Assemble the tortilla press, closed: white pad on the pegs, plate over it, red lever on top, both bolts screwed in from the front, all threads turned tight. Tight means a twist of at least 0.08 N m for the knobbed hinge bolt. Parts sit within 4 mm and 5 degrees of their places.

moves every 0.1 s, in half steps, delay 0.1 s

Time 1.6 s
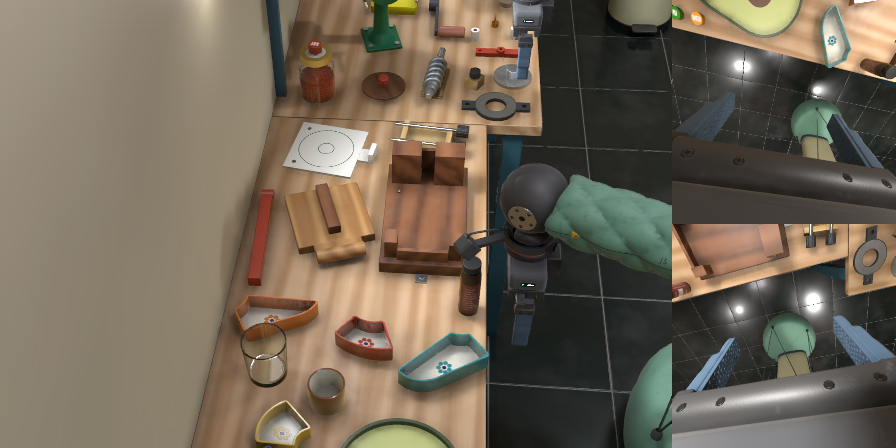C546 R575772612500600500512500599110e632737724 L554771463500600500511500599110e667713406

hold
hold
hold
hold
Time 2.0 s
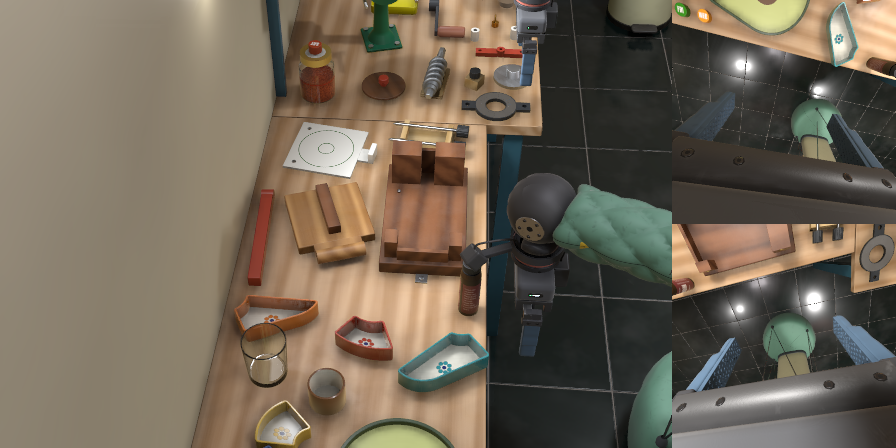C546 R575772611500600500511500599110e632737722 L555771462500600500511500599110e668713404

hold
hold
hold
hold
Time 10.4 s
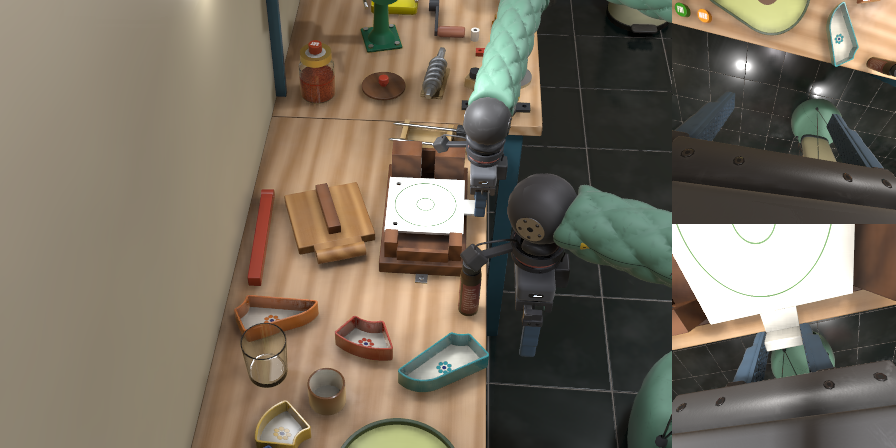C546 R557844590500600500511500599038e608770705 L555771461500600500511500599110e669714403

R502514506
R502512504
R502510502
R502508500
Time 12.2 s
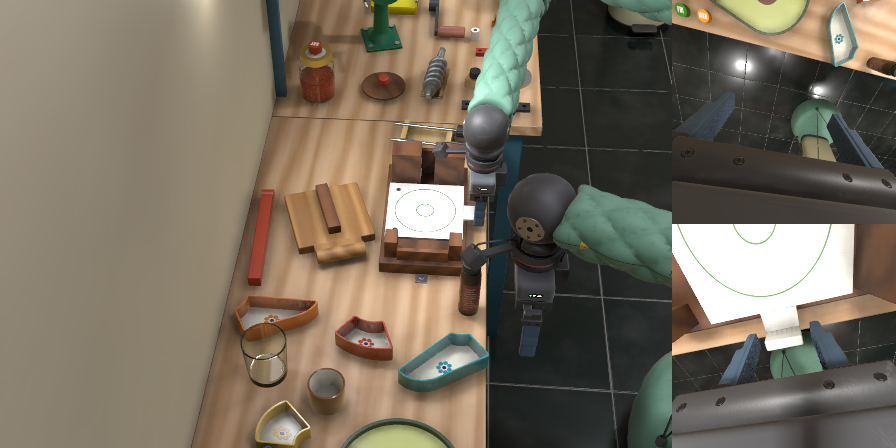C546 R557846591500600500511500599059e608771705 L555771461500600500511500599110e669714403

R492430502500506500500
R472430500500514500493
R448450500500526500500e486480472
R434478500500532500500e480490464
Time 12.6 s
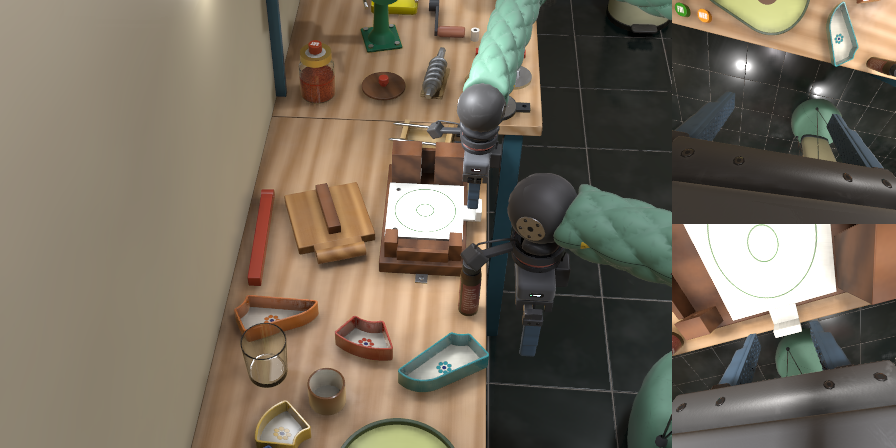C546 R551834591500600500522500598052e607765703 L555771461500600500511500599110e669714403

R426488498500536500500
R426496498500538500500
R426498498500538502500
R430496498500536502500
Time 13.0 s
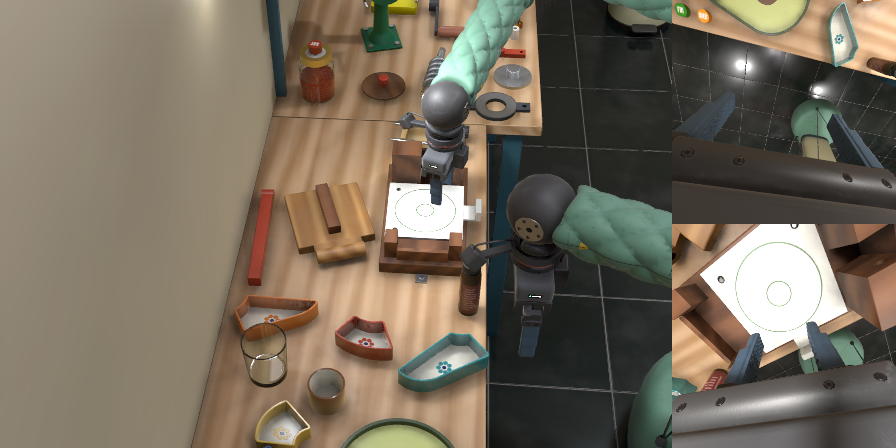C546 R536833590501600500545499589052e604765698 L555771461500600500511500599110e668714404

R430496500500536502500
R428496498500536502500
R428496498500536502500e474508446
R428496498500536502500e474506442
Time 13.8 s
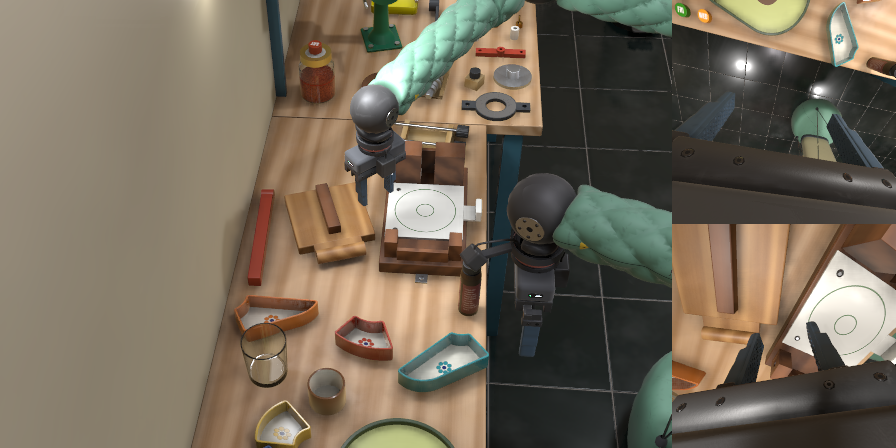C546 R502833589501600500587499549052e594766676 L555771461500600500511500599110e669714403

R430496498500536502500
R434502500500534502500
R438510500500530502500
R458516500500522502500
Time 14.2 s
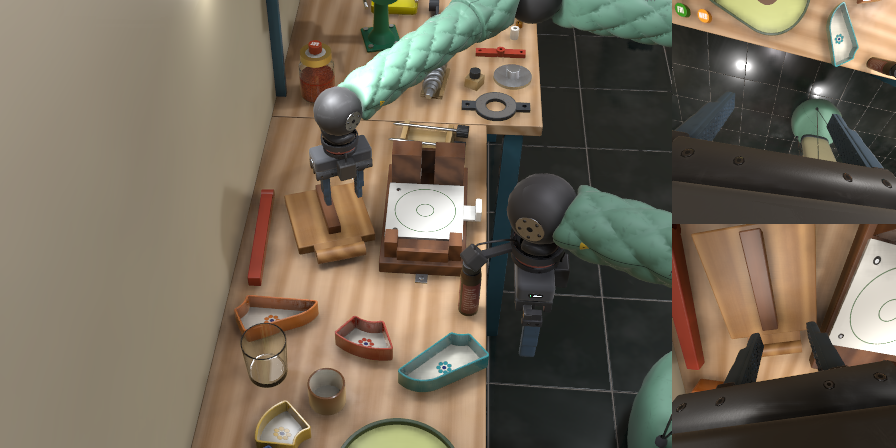C546 R488834588501600500596499528052e591768666 L555771461500600500511500599110e669714403

R484522500
R498520502
R502508502
hold
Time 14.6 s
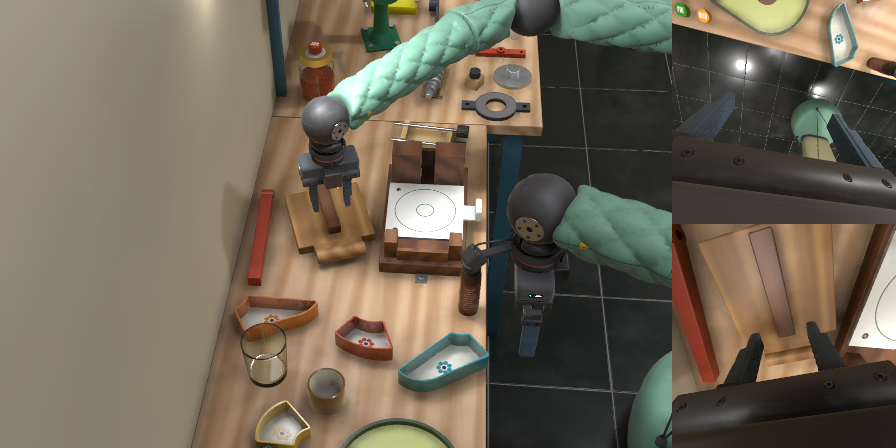C546 R484838588500600500598500521052e589772660 L555771462500600500511500599110e669714404

hold
hold
hold
R504510502
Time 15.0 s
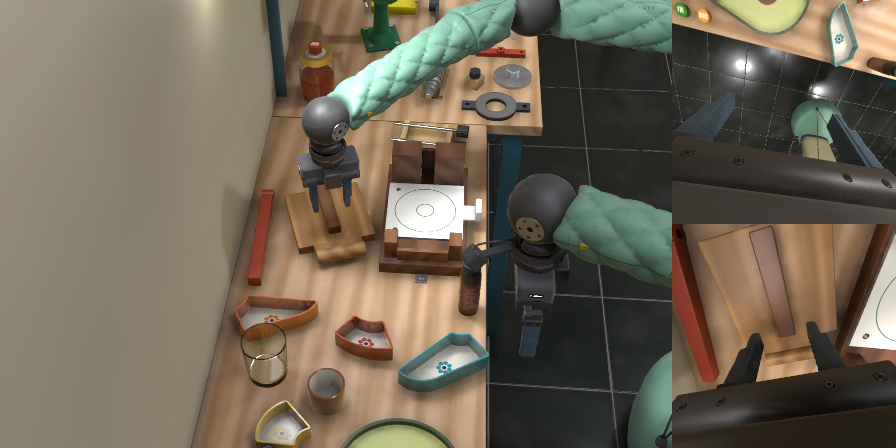C546 R484838588500600500598500522052e589772660 L555771461500600500511500599110e669714403

R504524502
R504540502
R502546500
R502542500
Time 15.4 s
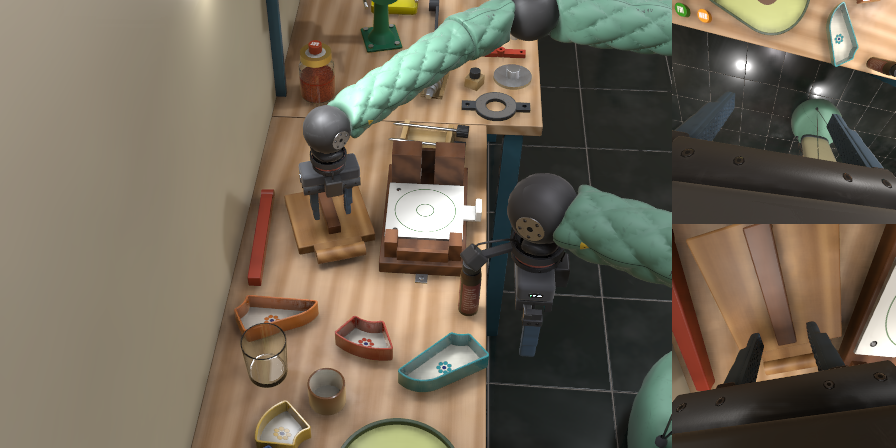C546 R484846588500600500598500522052e588776660 L555771461500600500511500599110e669714403

R502526500
R504512502
R504506502
hold
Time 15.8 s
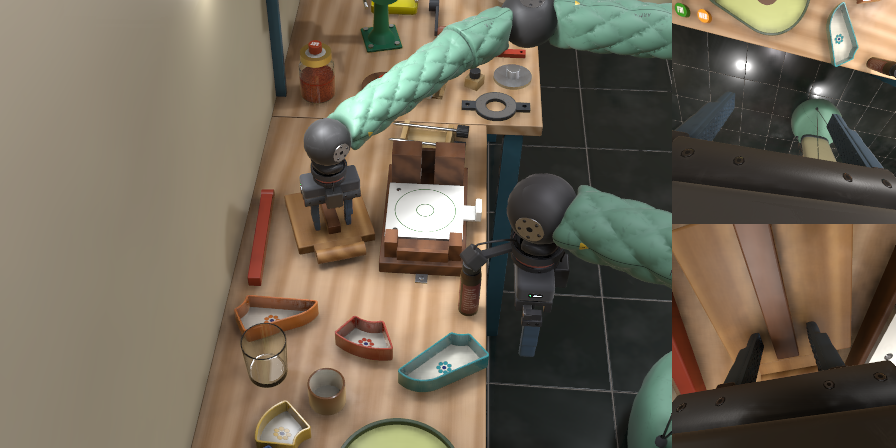C546 R484851588500600500598500522052e588779660 L555771461500600500511500599110e669714403

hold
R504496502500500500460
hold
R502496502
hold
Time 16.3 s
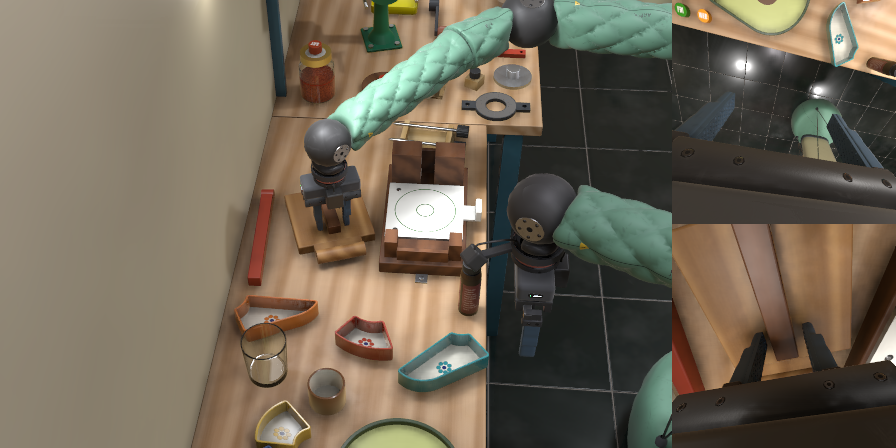C546 R484851588500600500598500522032e588779660 L555771461500600500511500599110e669714403

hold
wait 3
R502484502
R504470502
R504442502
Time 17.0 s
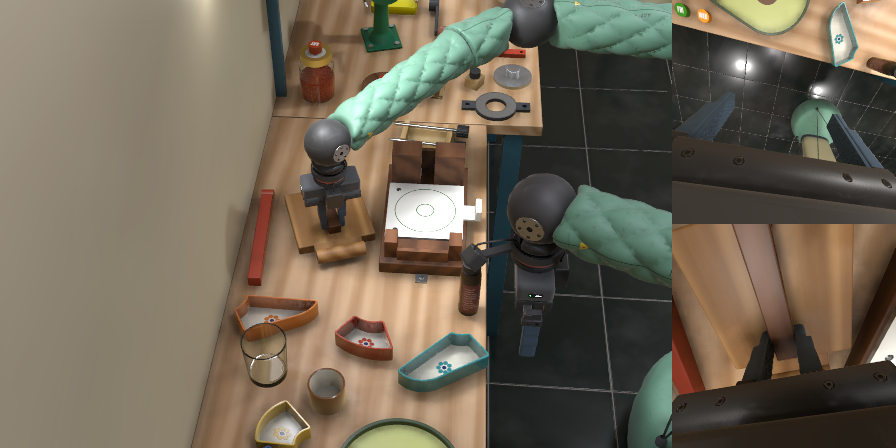C546 R484850588501600500598500522025e588778661 L555771461500600500511500599110e669714403

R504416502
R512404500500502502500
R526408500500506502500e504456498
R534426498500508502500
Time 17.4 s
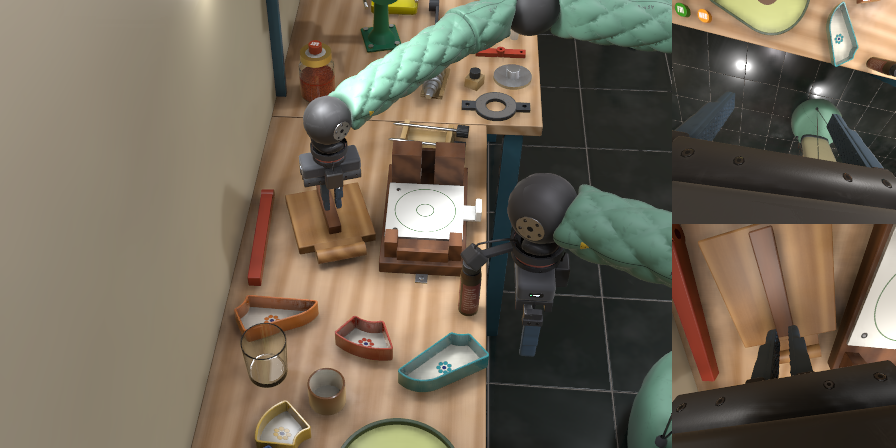C546 R486833588500600500598500520012e590767663 L555771461500600500511500599110e669714403

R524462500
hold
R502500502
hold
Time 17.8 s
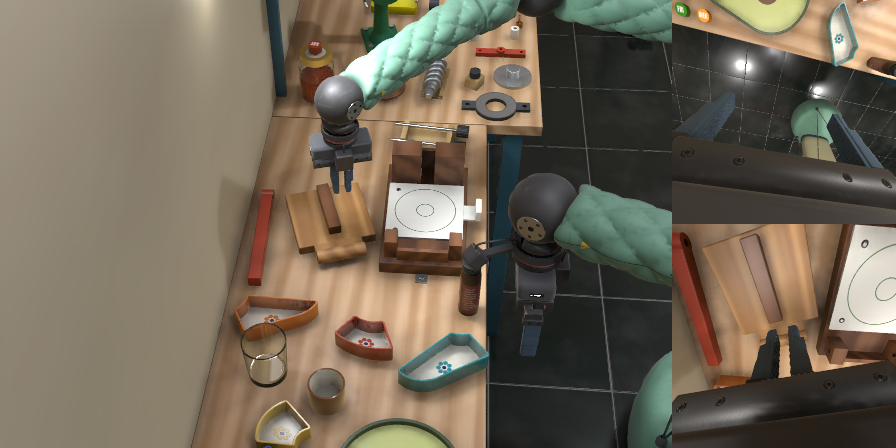C546 R489826587499600500598501518012e591764665 L555771461500600500511500599110e669713403

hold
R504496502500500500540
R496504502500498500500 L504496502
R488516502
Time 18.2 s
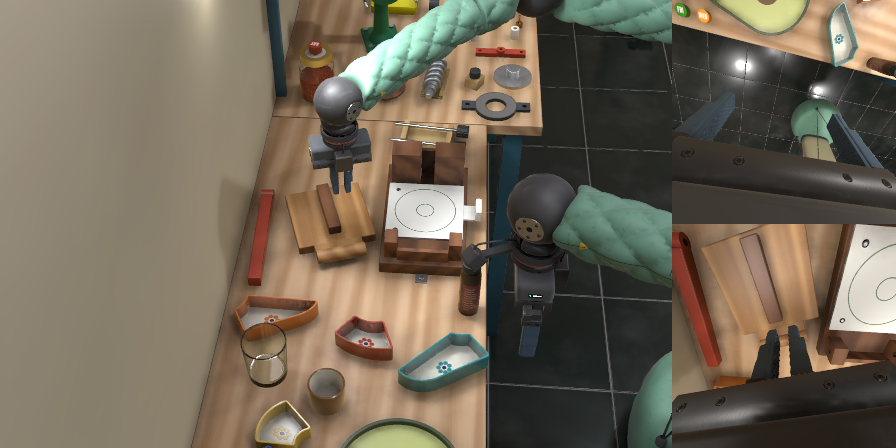C546 R489827587499600500598501518014e591765665 L555771461500600500511500599110e669714403

R480536504500496500500
R478548504500494498500
R486542502
R498526502
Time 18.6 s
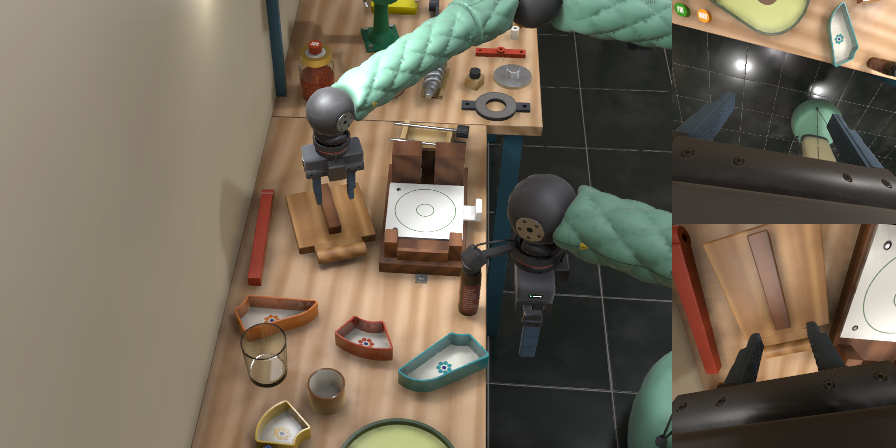C546 R485834588500600500598500521052e589769661 L555771461500600500511500599110e669714403

R504510502
R504500502
hold
hold
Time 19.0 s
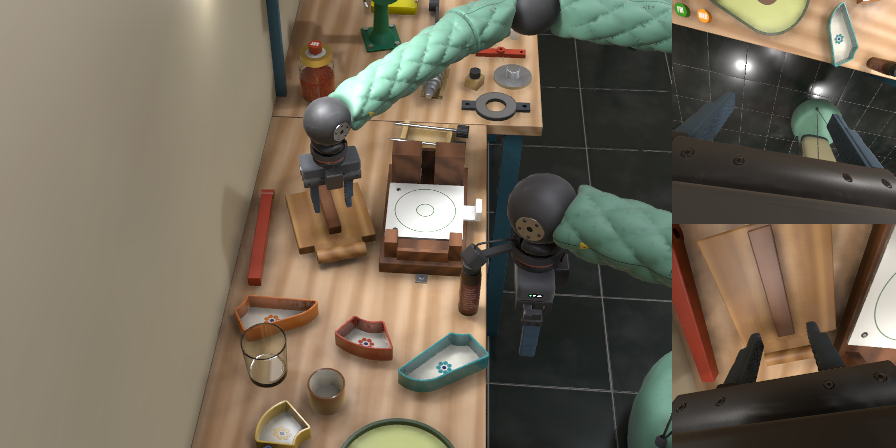C546 R484838588500600500598500521052e589772661 L555771462500600500511500599110e669714403

R502510502
R502526502
R502542502
R502548502498500502500
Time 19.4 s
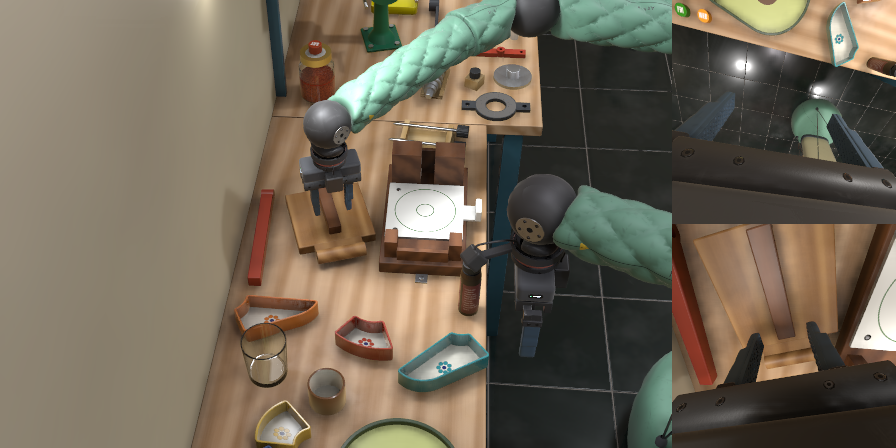C546 R484842588500600500598500521052e588775660 L555771461500600500511500599110e669714403

R502542502
R502526502
R502512502
R502504502
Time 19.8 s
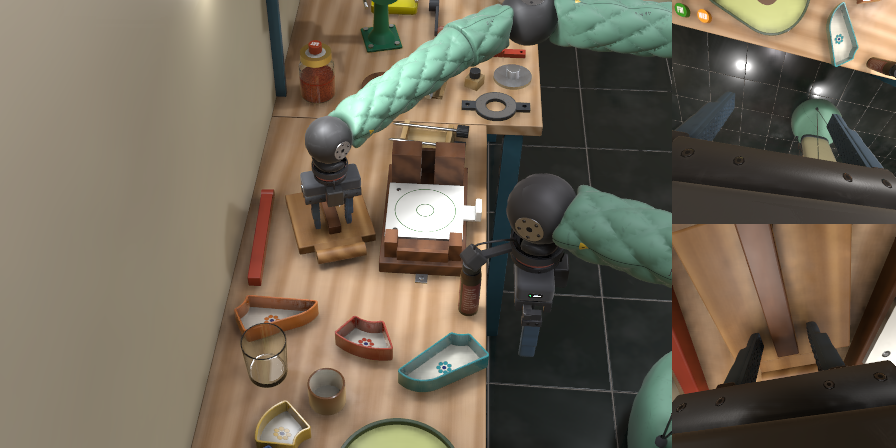C546 R484851588500600500598500521052e588778661 L555771461500600500511500599110e669714403

hold
R504498502500500500460
hold
hold
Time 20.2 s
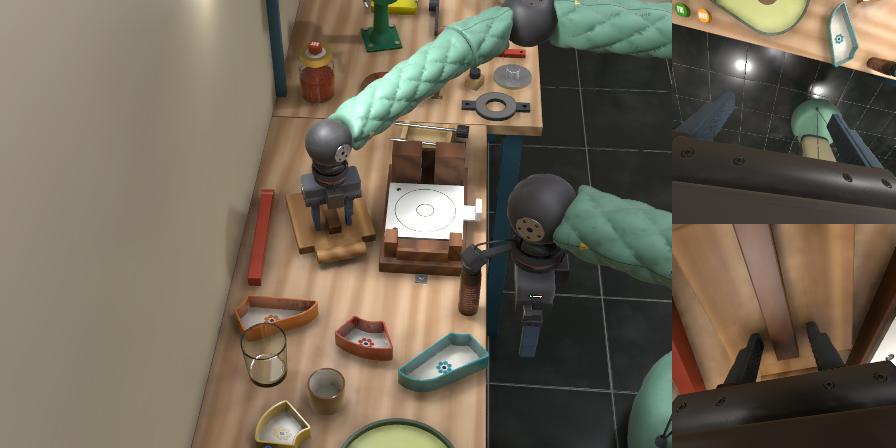C546 R484851588500600500598500521037e588779661 L555771461500600500511500599110e669714403

hold
hold
hold
R502484502
R502470502
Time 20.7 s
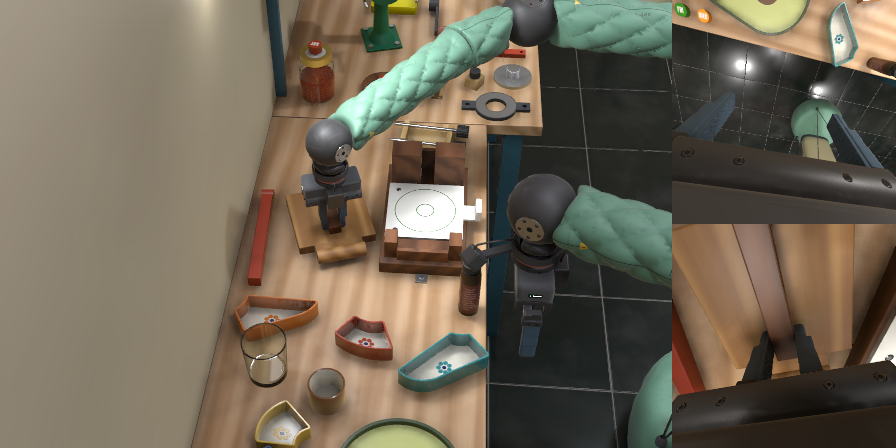C546 R484851588500600500598500521025e588779661 L555771461500600500511500599110e669714403

R502442502
R506416500
R514400500500502502500
R526402500500504502500
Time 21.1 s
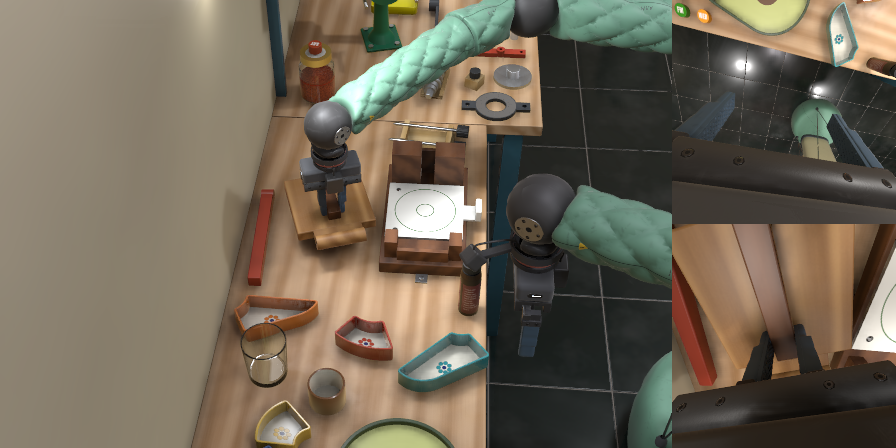C546 R485836588499600499598501520025e589771663 L555771461500600500511500599110e669714403

R546412498500508504500e510452516
R566424492500514506500
R582448492500516506500
R594468490500518506500
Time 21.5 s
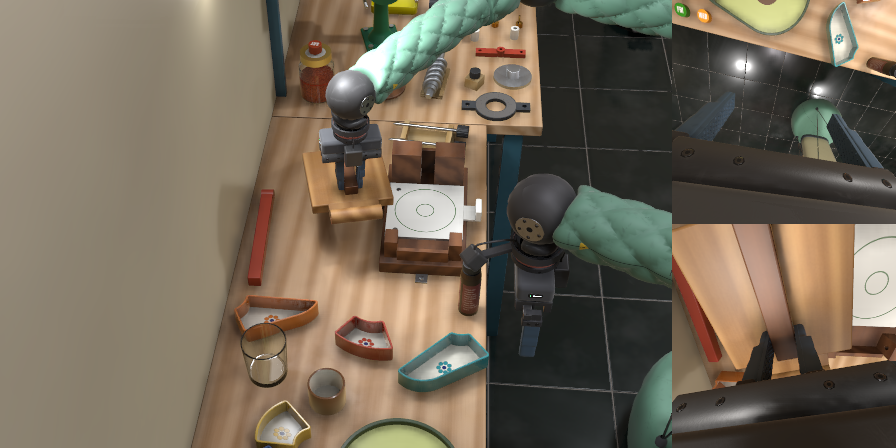C546 R498821586495600499599505511025e594759674 L555771461500600500511500599110e669714403

R598486490500520506500
R600494490500520506500
R600496490500520506500
R596502492500518506500
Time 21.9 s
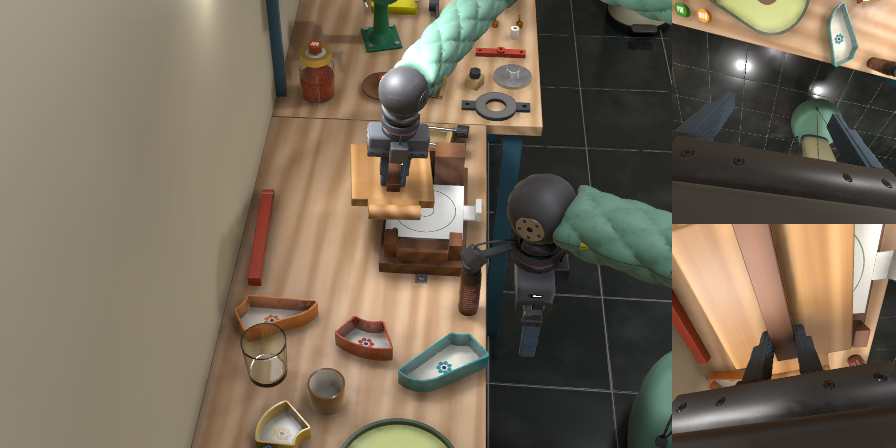C546 R516819584491600500600509498025e599755683 L555771461500600500511500599110e669714403

R574526496500514504500e506502516
R544548500502508502500e496518502
R520548504e492524496
R506530504e492522494
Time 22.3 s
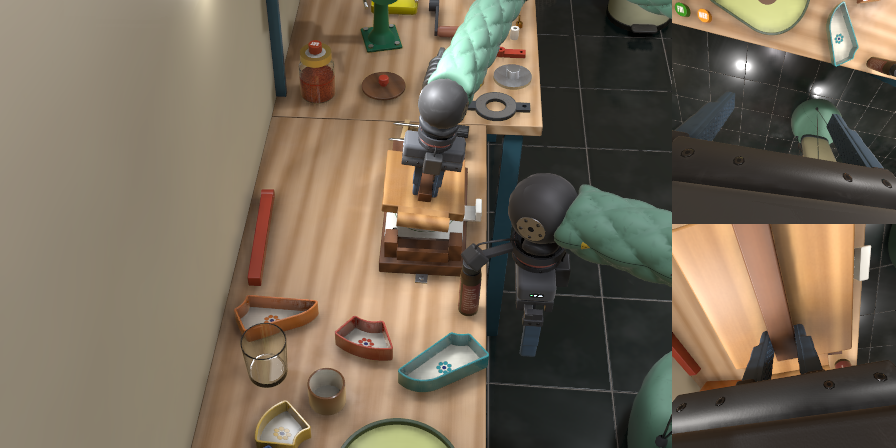C546 R530828583488599501599512489025e602755690 L555771461500600500511500599110e668714403

R504512504e492516492
Re494510492
hold
hold
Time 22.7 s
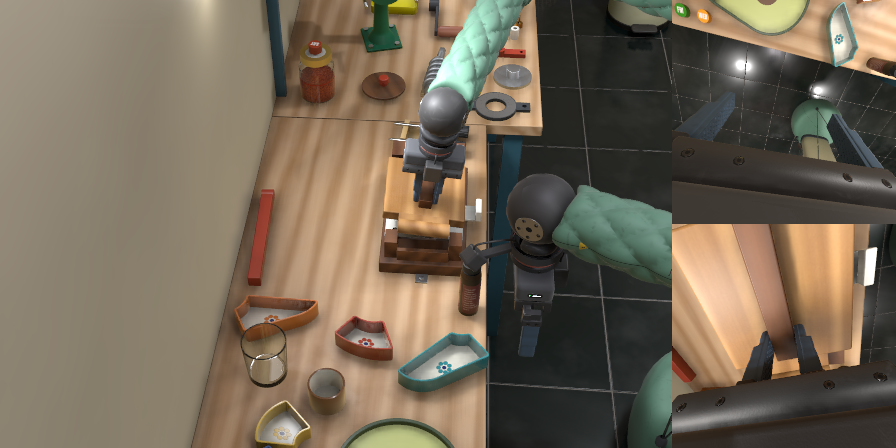C546 R530830583488599501599512489025e602756690 L555771461500600500511500599110e669714403

R502500506502502500500
R504508510504502500500
R504510508
R504508506
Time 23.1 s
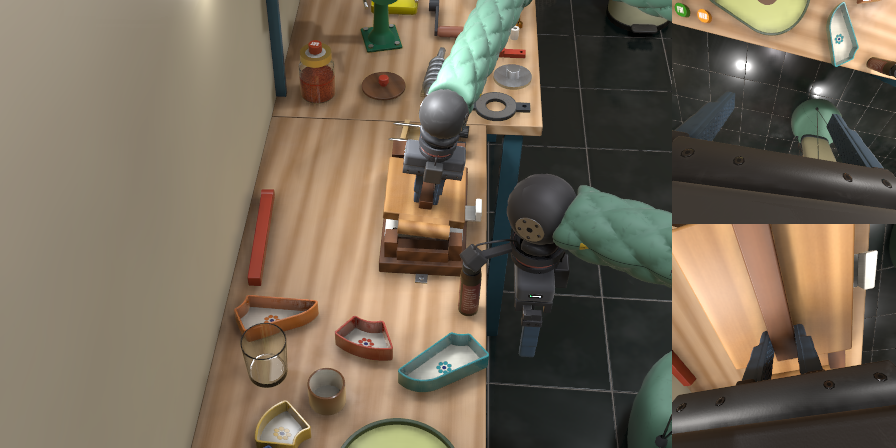C546 R530833584488599502599512488025e602757690 L555771461500600500511500599110e669714403

R506504504500500498500
R508502502
R506500502500500494500
R502502502500500490500
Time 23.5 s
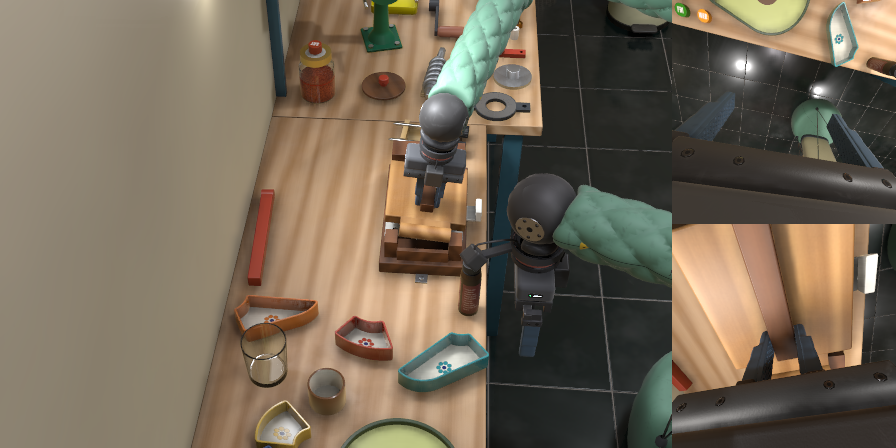C546 R531835584490600502599510488025e601758690 L555771461500600500511500599110e669714403

R500506502500500486500
R500510502500500486500
R500512502500500490500
R500512502
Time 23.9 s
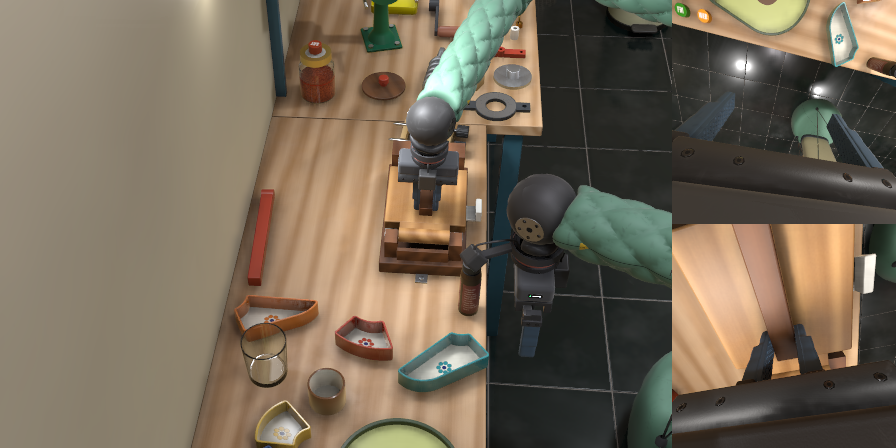C546 R530838584501600501599500488025e600762688 L555771461500600500511500599110e669714403

R500514502
R502516502
R502510502
R502502500
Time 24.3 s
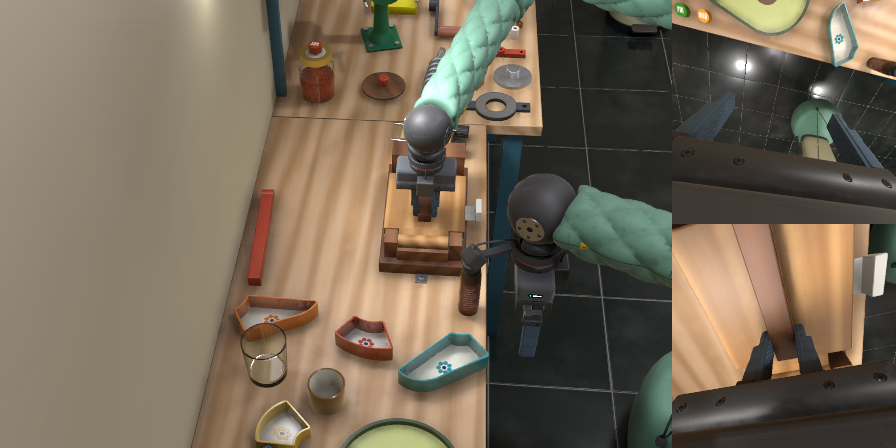C546 R530842585500600501599500488025e599764688 L555771461500600500511500599110e669714403

R502498500
R504496502
hold
hold
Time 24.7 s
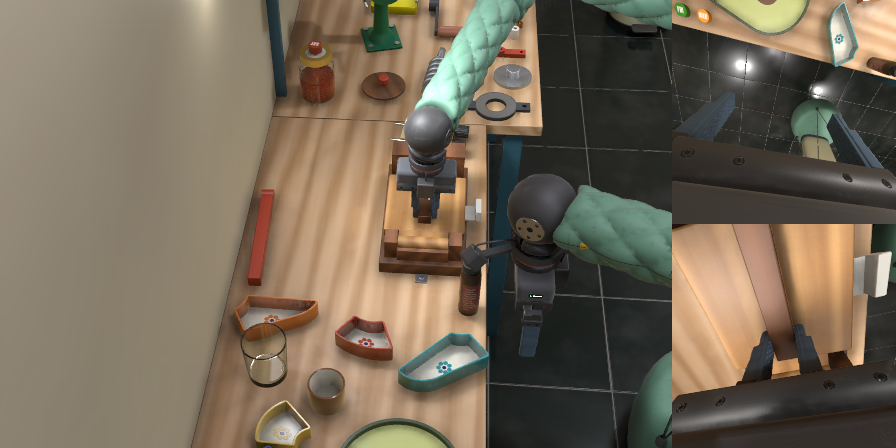C546 R530842584500600501599500488025e599764688 L555771461500600500511500599110e669714403

R502498502500500500520
hold
hold
hold
R502496502
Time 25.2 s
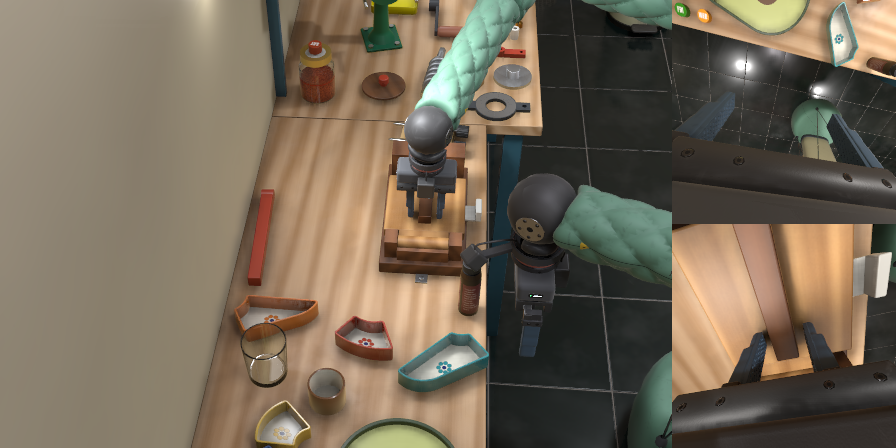C546 R530842584500600501599500488045e599765688 L555771461500600500511500599110e669714403

R502484500e496494488
R502468500
R498444502
R488428504500500502497
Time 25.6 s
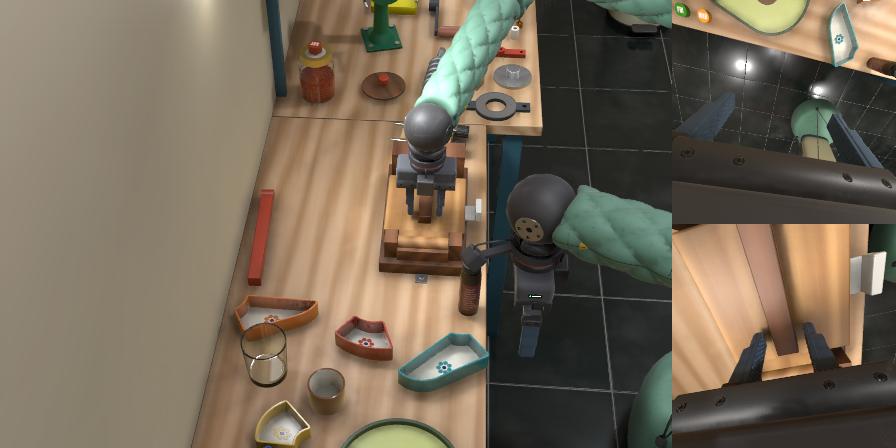C546 R530839584500600501599500488045e599762688 L555771461500600500511500599110e669714403

R456440510500500506500
R424468518500498510500
R404492524500498512500
R402506524500498514500e480520462
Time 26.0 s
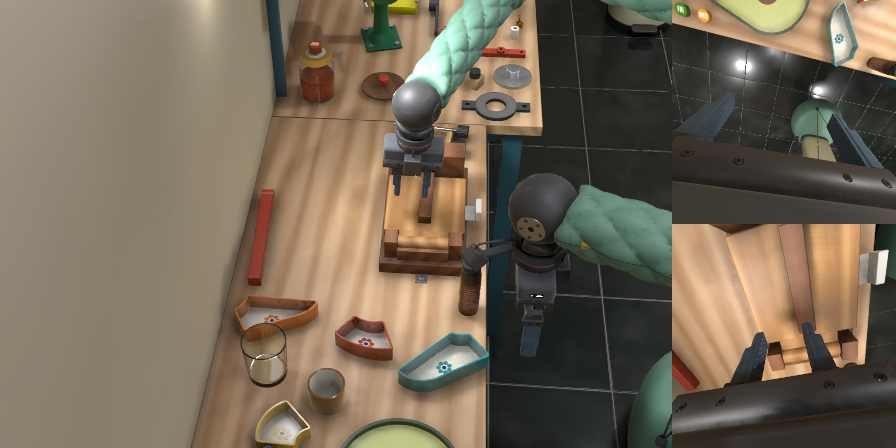C546 R518828587495600501599505489042e599759685 L555771461500600500511500599110e668714404

R402512524502498514500e478518454
R400510524502498516500
R400510524500498516500
R400512524500498514500
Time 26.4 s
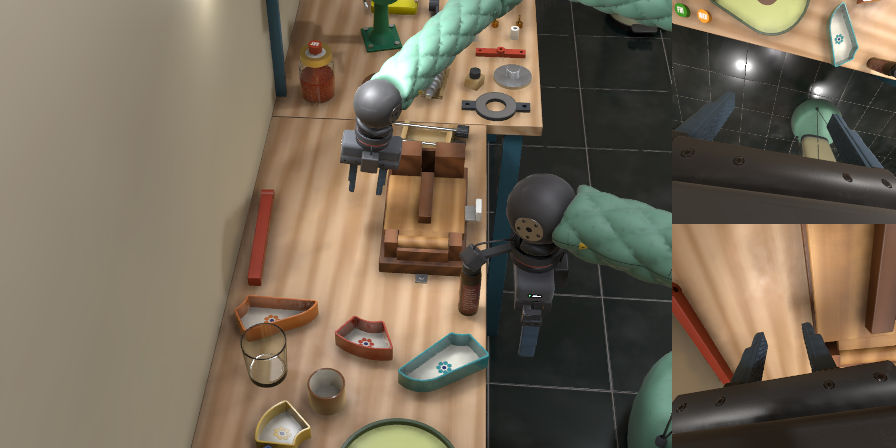C546 R498830591487599502599514490042e596761679 L555771461500600500511500599110e669713403

R398512524500498514500
R400512524502498516500
R400512526502498516500
R402514524500496514500
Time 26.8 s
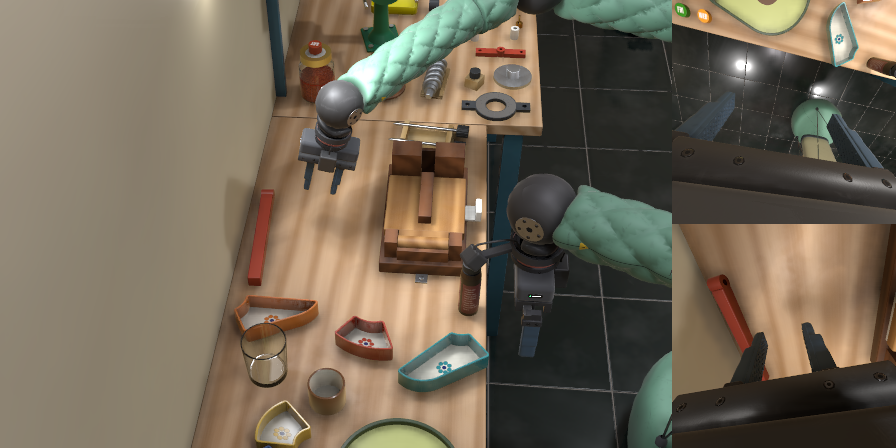C546 R473834597476597502597524492042e591769666 L555771461500600500511500599110e669714403

R410518522500498514500
R426524518500498512500
R454526512
R482522504
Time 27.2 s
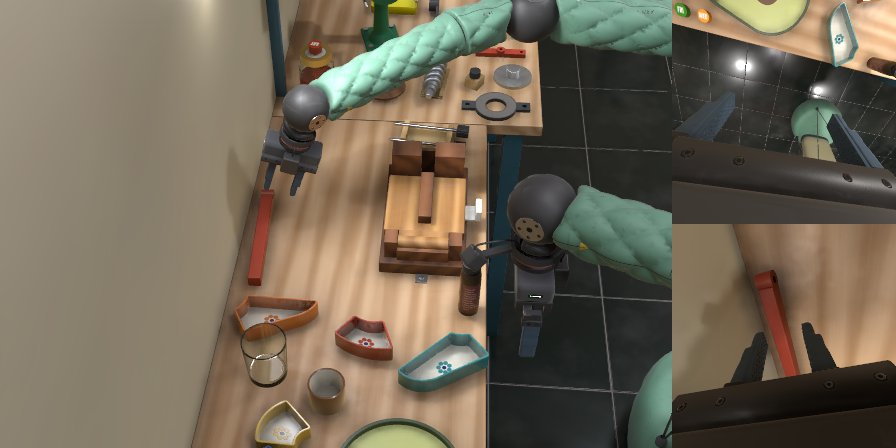C546 R454839601469595501595531494042e587776654 L555771461500600500511500599110e669713403

R496512502
hold
hold
hold
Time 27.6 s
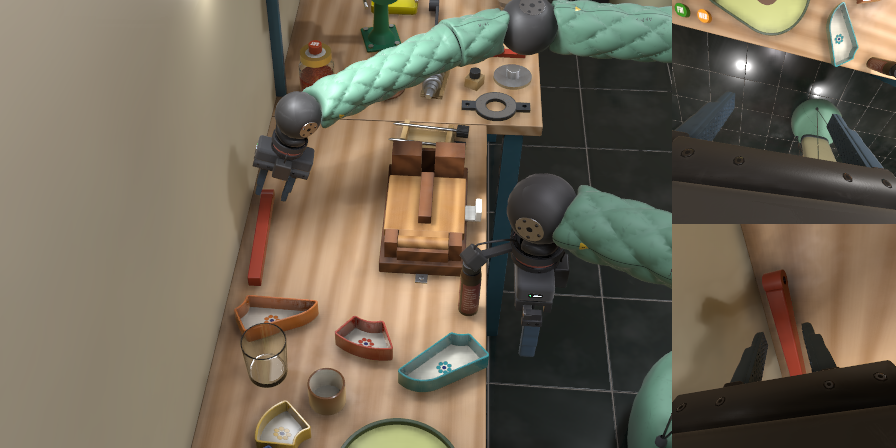C546 R453841601468595501595532494042e587778653 L555771461500600500511500599110e669713403

R500510502
R496524502
R490538502
R488544502
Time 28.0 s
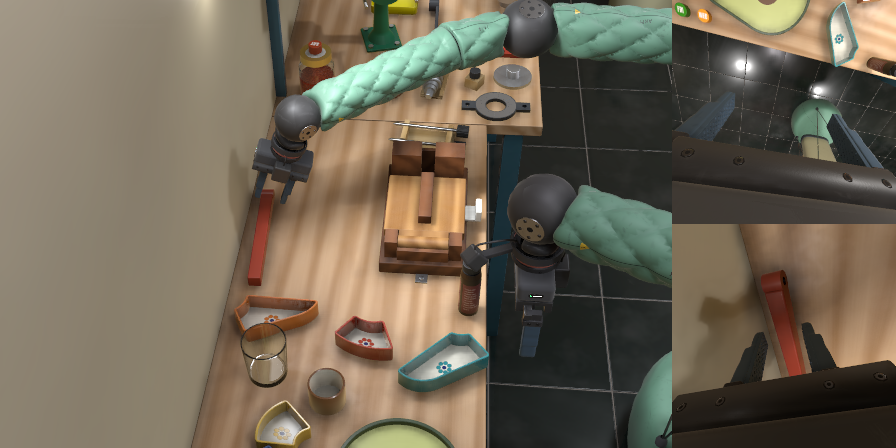C546 R452845601468595501595532494042e586781650 L555771461500600500511500599110e669713403

R492536500
R496522502502500502500
R500510502
R504504502
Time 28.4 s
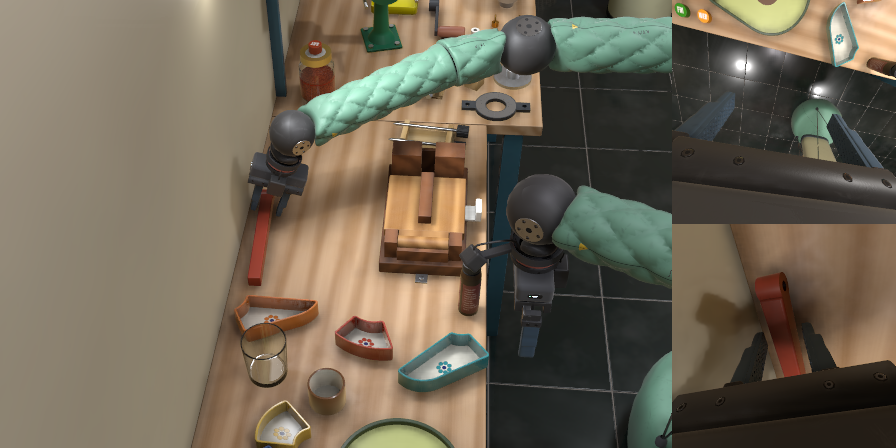C546 R449853601468595502594532494042e586786646 L555771461500600500511500599110e669713403

hold
hold
R504496502500500500471
hold
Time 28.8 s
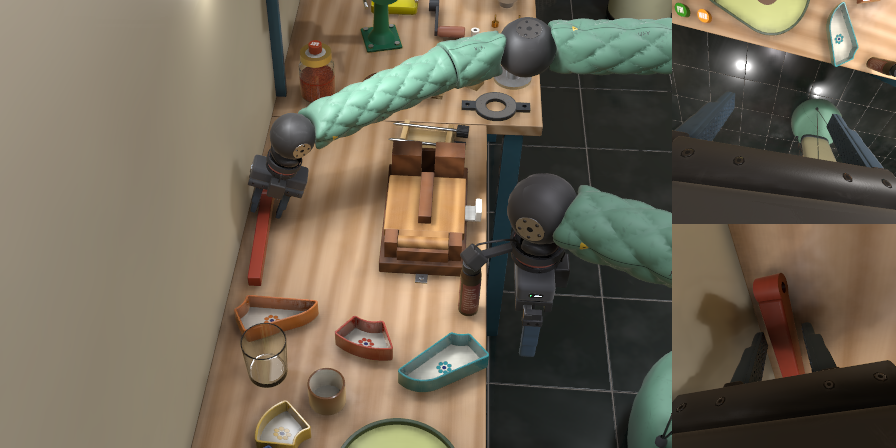C546 R449854601468595502594533494042e586786645 L555771461500600500511500599110e669713403

hold
hold
hold
hold
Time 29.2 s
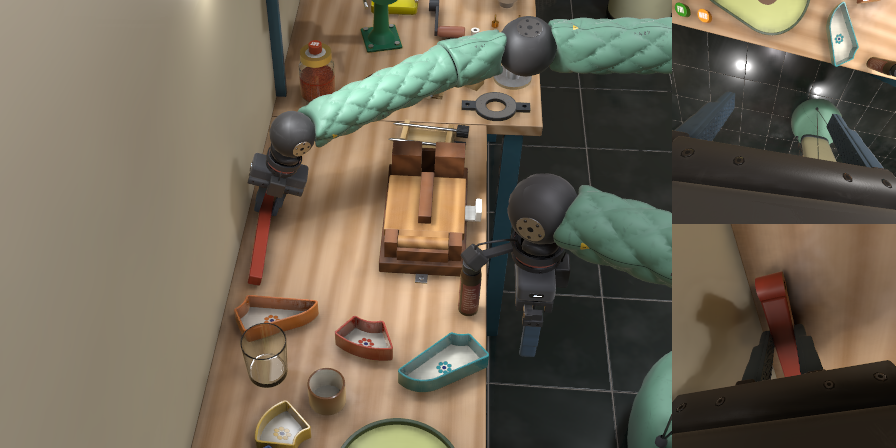C546 R449853601468595502594533494025e586786646 L555771461500600500511500599110e669713403

hold
hold
hold
R506494502
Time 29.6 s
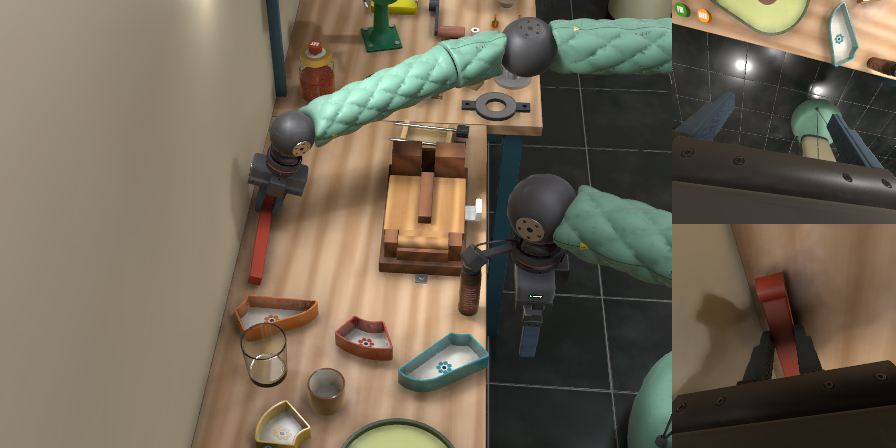C546 R449853601468595502594532494024e586786645 L555771461500600500511500599110e668713404

R510478502
R518450500
R528424498
R532418500
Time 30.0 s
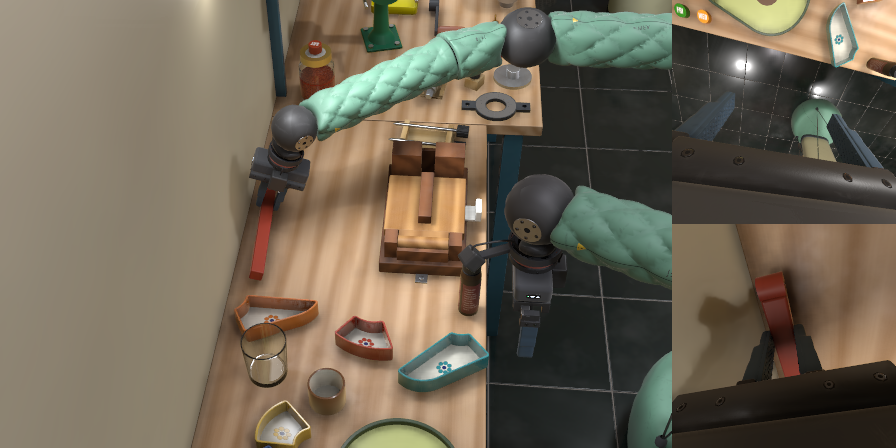C546 R452844601467595503594533494024e587779652 L555771461500600500511500599110e669713403

R528426500
R518448500
R512468500
R506486502
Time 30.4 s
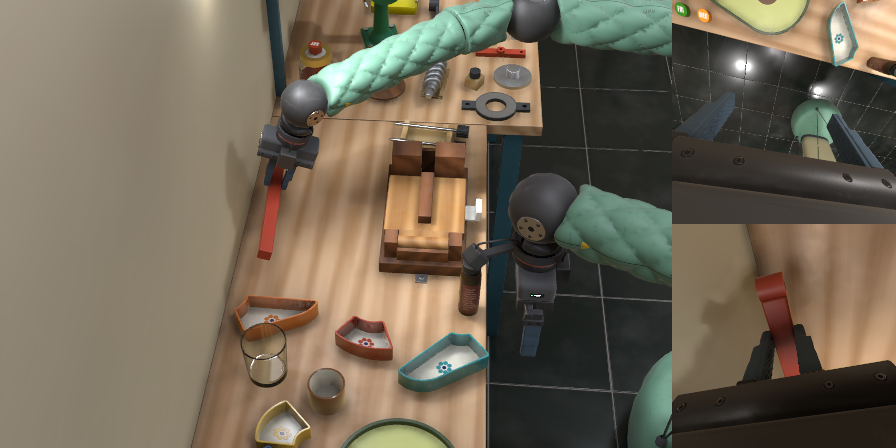C546 R456833601468595503594532494024e588772657 L555771461500600500511500599110e669714403

hold
R504494502
hold
hold
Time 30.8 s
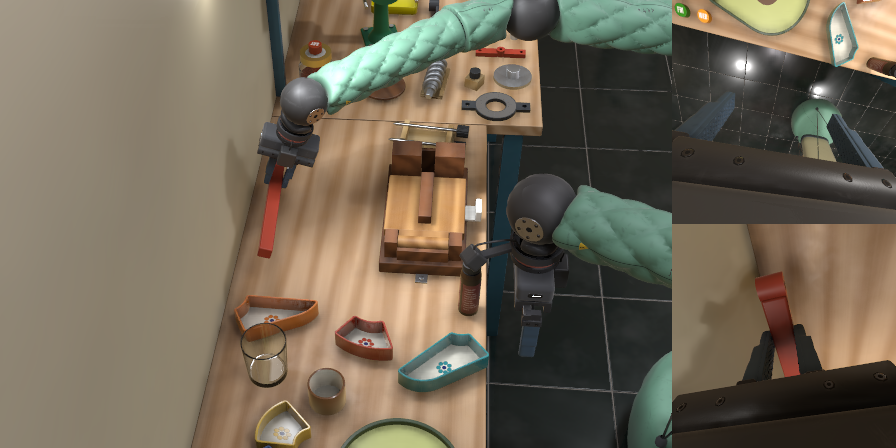C546 R456832601468595503594532494024e588772657 L555771461500600500511500599110e669713403

hold
B499497500
B495486500
B489472500
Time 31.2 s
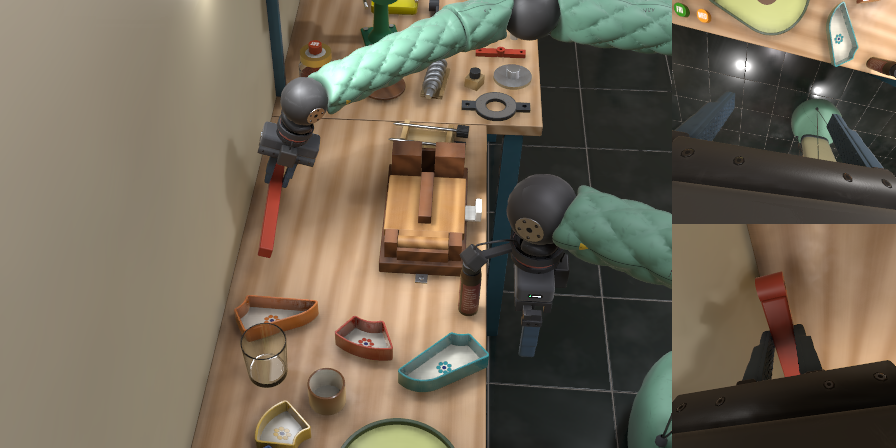C546 R456833601468595503595532494024e588772657 L555772462500600500512500599110e669713404

B485461501
B482452501
B480447500
B480447500
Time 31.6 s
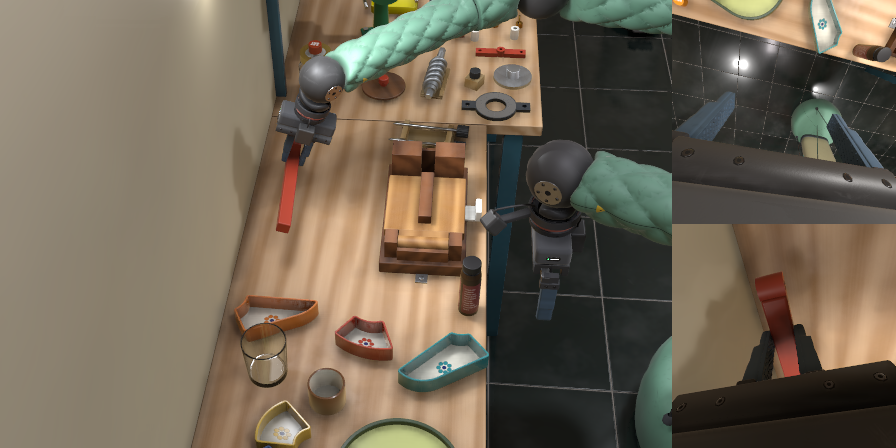C546 R468831623467594502594533494024e600771681 L567770484500600500511500599110e681713425

B482454500
B486465499
B490477499
hold
